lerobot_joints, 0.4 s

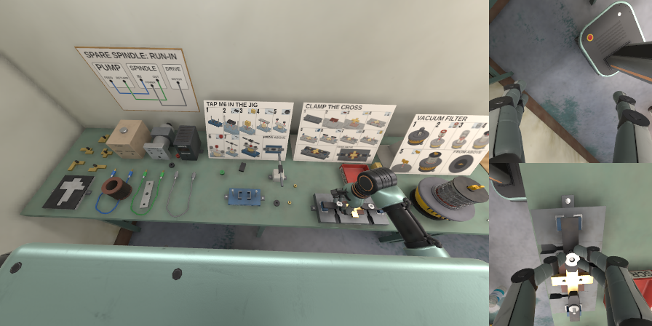R joints -14 42 115 38 -93 16, 357 -390 939, 3 -3 -100, 100 0 3, 13, tips 0 -15 145, 12 13 146, -12 17 147. L joints -58 32 123 18 -62 69, 108 330 832, 0 0 -100, -64 -77 0, 126, tips 0 75 145, 12 -74 147, -12 -74 147. Torso joints 861. Base. Camera 120 2 1609, 54 2 -84, 3 -100 0
{"right_j1.pos": -14.2, "right_j2.pos": 41.8, "right_j3.pos": 114.6, "right_j4.pos": 38.1, "right_j5.pos": -93.3, "right_j6.pos": 16.1, "right_grip.pos": 10, "right_thumb_x.pos": 0.0, "right_thumb_y.pos": -14.9, "right_thumb_z.pos": 145.4, "right_index_x.pos": 11.5, "right_index_y.pos": 13.1, "right_index_z.pos": 145.7, "right_middle_x.pos": -11.5, "right_middle_y.pos": 16.7, "right_middle_z.pos": 146.8, "left_j1.pos": -58.1, "left_j2.pos": 31.8, "left_j3.pos": 122.6, "left_j4.pos": 18.5, "left_j5.pos": -61.7, "left_j6.pos": 68.8, "left_grip.pos": 100, "left_thumb_x.pos": 0.0, "left_thumb_y.pos": 75.1, "left_thumb_z.pos": 145.5, "left_index_x.pos": 11.5, "left_index_y.pos": -74.1, "left_index_z.pos": 146.5, "left_middle_x.pos": -11.5, "left_middle_y.pos": -74.1, "left_middle_z.pos": 146.5, "t1.pos": 861.1, "forward.pos": 0.0, "left.pos": 0.0, "turn_left.pos": 0.0}

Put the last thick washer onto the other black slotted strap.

{"right_j1.pos": -14.1, "right_j2.pos": 40.4, "right_j3.pos": 113.4, "right_j4.pos": 36.9, "right_j5.pos": -92.9, "right_j6.pos": 14.8, "right_grip.pos": 0, "right_thumb_x.pos": 0.0, "right_thumb_y.pos": -9.8, "right_thumb_z.pos": 143.4, "right_index_x.pos": 11.5, "right_index_y.pos": 13.1, "right_index_z.pos": 145.7, "right_middle_x.pos": -11.5, "right_middle_y.pos": 6.9, "right_middle_z.pos": 143.1, "left_j1.pos": -58.1, "left_j2.pos": 31.7, "left_j3.pos": 122.6, "left_j4.pos": 18.4, "left_j5.pos": -61.8, "left_j6.pos": 68.8, "left_grip.pos": 100, "left_thumb_x.pos": 0.0, "left_thumb_y.pos": 75.2, "left_thumb_z.pos": 145.4, "left_index_x.pos": 11.5, "left_index_y.pos": -74.1, "left_index_z.pos": 146.5, "left_middle_x.pos": -11.5, "left_middle_y.pos": -74.1, "left_middle_z.pos": 146.5, "t1.pos": 861.1, "forward.pos": 0.0, "left.pos": -0.2, "turn_left.pos": 0.0}
